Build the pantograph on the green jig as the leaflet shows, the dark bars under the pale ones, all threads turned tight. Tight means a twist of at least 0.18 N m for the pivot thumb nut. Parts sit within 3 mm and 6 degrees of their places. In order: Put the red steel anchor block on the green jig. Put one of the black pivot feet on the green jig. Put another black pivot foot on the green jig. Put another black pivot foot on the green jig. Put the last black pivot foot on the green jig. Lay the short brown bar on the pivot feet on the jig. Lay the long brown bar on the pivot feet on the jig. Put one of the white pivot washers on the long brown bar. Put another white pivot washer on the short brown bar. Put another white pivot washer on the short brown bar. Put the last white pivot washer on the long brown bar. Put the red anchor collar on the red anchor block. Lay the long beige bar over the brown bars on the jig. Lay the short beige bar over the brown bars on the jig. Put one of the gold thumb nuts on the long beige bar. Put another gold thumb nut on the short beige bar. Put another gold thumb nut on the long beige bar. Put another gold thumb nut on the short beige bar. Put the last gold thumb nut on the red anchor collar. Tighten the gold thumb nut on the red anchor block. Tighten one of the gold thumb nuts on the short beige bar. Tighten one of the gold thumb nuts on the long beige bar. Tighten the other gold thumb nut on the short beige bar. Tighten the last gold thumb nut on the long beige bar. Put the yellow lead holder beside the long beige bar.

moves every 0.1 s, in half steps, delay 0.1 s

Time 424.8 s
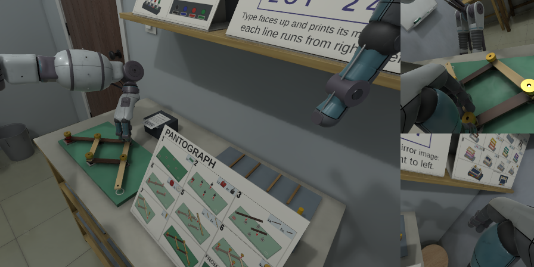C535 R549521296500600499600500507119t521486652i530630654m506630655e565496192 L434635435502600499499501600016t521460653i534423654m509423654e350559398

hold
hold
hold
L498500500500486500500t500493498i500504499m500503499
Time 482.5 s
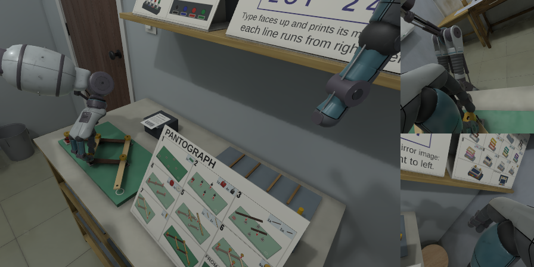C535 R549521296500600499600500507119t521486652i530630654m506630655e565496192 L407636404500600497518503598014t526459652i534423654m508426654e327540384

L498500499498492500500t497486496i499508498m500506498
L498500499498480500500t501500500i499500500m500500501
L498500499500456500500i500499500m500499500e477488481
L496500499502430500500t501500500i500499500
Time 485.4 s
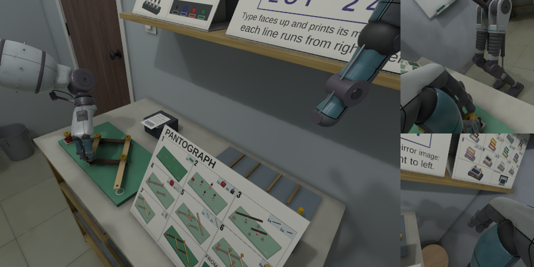C535 R549521296500600499600500507119t521486652i530630654m506630655e565496192 L407635405503600497473504596012t530458652i534423654m508426653e319533377

L501504498501592504500t492473489i497516494m500510495
L501502498501572504500
L500502498499538502500t489473489
L498502499499514502500
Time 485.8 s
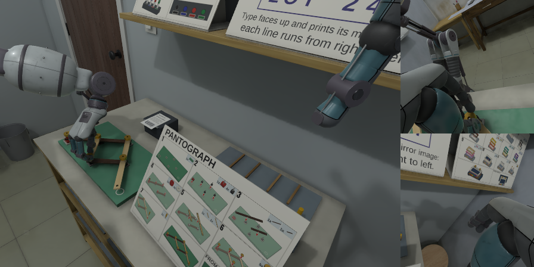C535 R549521296500600499600500507119t521486652i530630654m506630655e565496192 L408635404500600497527503596011t531457652i533423654m508428653e328541385

L498502499500504502500t487474490
Lt486474489
L498502499500494500500t494487496i499509497m500504498
L498504499500482500500t501500500i500501500m500501500e492500494
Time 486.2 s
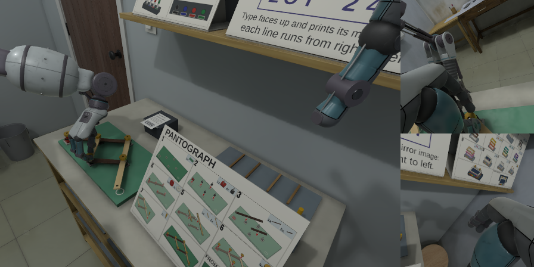C535 R549521296500600500600500507119t521486652i530630654m506630655e565496192 L408635404500600497528503596011t531457652i533423654m508428653e328542386

L496504499500458500500t500501500i500499500m500499500
L496502499500430500500
L494500501500412500500t499499499i500499500m500498500
L494500501500404498500t500499499i500499500e447452449
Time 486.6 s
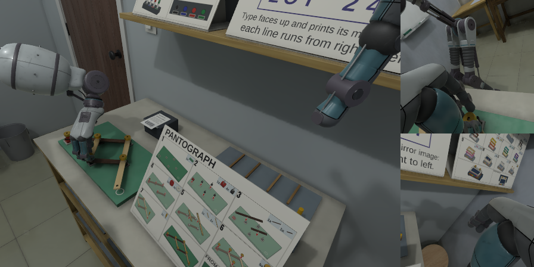C535 R549521296500600500600500507119t521486652i530630654m506630655e565496192 L407636404500600497492503600017t531461652i534421655m508426653e324539382

L494500499500402498500t501502500i500495500m500496500
L496498499500402498500t501503500i500496500
L495498497501402498500i500498500m500497499
L498498499501400498500t498502500m500497500
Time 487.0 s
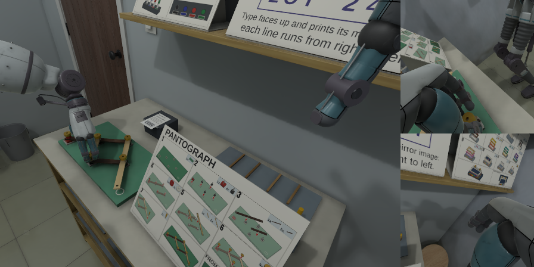C535 R549521296500600500600500507119t521486652i530630654m506630655e565496192 L407636404501600497431503573023t532463652i534417655m508421653e315529372

L498498499501422496500t494502501m501497501
L498498499501458496500t492503501
Lt493502501m501498501
hold
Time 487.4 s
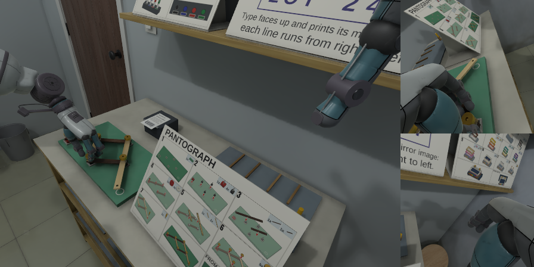C535 R549521296500600500600500507119t521486652i530630654m506630655e565496192 L406635404503600499407504536027t525465653i534417655m508418654e308520362

Lt498501500
hold
Lt499498500i500502500m500502500
Lt499494500i500505500m500505500
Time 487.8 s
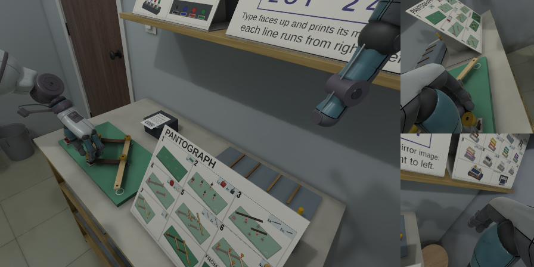C535 R549521296500600499600500507119t521486652i530630654m506630655e565496192 L406636404504600499407504536028t522467653i534417655m509417654e308520361

Lt499491500i500505500
Lt500496500i500505500m500505500
Lt500501500i500505500m501500500
Lt500494498i499503499m500503499
Lt502481494i499508497m499508496
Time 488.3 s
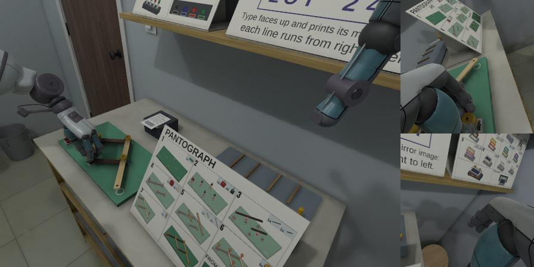C535 R549521296500600500600500507119t521486652i530630654m506630655e565496192 L406635404504600499407504536019t521462653i534423655m509421655e308520361

Lt502476492i498510496m499511495
L500500500500506500500
L500498502500536500500
L503500503500568500500t502479493
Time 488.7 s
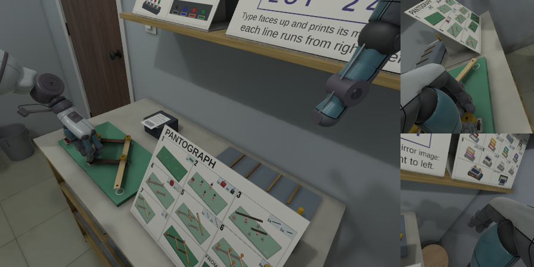C535 R549521296500600500600500507119t521486652i530630654m506630655e565496192 L406636404504600499408504539015t522459653i534424654m509423654e308520361

L505500503500588500500
L504500501499592502500t498476491i498512496m500511496
L504500499499592502500t496473490i498515495m500511496
L503500497499592502500t495471488i498517494m500511495
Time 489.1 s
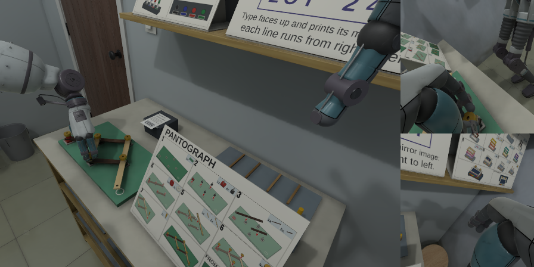C535 R549521296500600499600500507119t521486652i530630654m506630655e565496192 L407636405504600497447504584014t528458653i533422655m508426653e314529372

L503500497501592504500m500509496
L501500496501586504500t490472488
L501500496501558504500t487473489i497517494
Lt485474489m501506497
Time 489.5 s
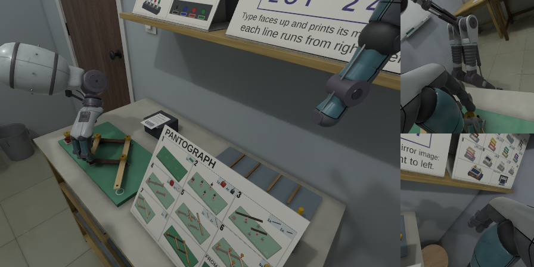C535 R549521296500600499600500507119t521486652i530630654m506630655e565496192 L408636405502600497504503600010t534456652i534422655m507429652e324538382

Lt484474489m501505497
Lt482475490m501504498
Lt493482494i498513496m501503498
Lt495494498i499504499m500501499
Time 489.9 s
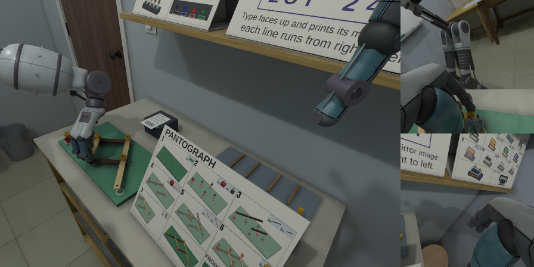C535 R549521296500600499600500507119t521486652i530630654m506630655e565496192 L408636404501600497508503600010t534456652i534422655m507429652e326539383

Lt500500499i500499500m500499500
Lt499501500
Li500499500m500498501
Lt498500500m500497501
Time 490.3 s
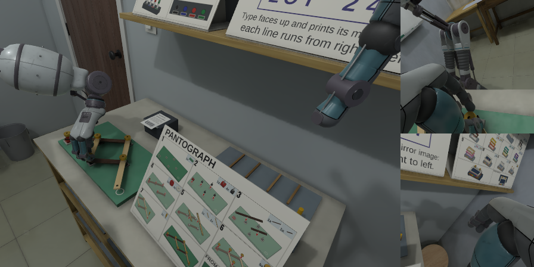C535 R549521296500600500600500507119t521486652i530630654m506630655e565496192 L408636404500600497508503600013t536458652i534421655m507430652e326540383

Lt498502500i500497500m500495501
Lt494508500i500494499m501488501
Lt489510501i500495500m502487502
Lt489508501i500498500
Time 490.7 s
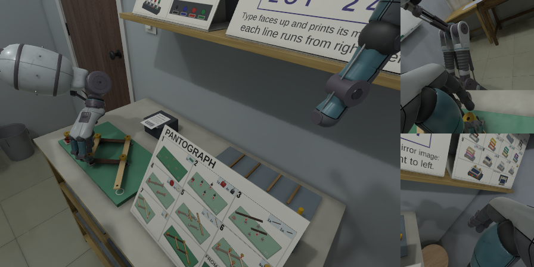C535 R549521296500600500600500507119t521486652i530630654m506630655e565496192 L407636404500600497509503600025t531464652i534416654m507421653e326540383

L500498500t493503501m501497501
L500482500m500501500
L500466500t499499500m500501500
L504460501500492500500
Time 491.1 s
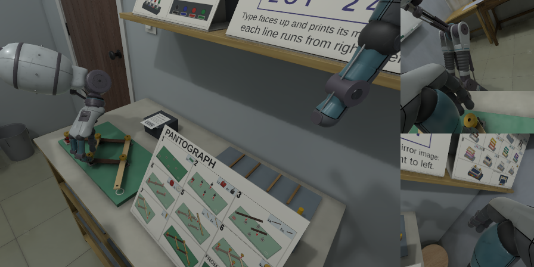C535 R549521296500600499600500507119t521486652i530630654m506630655e565496192 L407633404500600497509503600033t522469653i534415655m509415654e325539383

L508464500500480500500t499500500
L516470500500466500500e482494486
L522476499500454500500
L527482500500444498500
